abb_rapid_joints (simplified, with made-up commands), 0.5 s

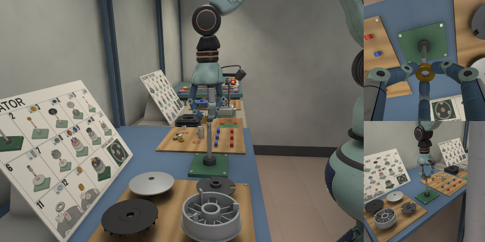R joints -20 12 115 -3 46 -43, 388 138 154, 0 0 -100, 42 91 0, 25, tips 0 -19 146, 18 10 146, -19 11 146. Torso joints 287. Base. Camera 97 789 342, 48 -83 -27, -87 -49 -4
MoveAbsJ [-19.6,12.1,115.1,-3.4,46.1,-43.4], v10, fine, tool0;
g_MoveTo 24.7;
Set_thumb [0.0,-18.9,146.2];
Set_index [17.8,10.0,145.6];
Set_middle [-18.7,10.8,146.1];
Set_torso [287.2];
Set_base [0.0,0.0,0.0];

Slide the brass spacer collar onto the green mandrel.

MoveAbsJ [-19.5,13.4,116.5,-4.1,43.7,-42.8], v40, fine, tool0;
g_MoveTo 9.7;
Set_thumb [0.0,-6.9,140.7];
Set_index [2.8,4.0,138.6];
Set_middle [-3.4,1.2,138.1];
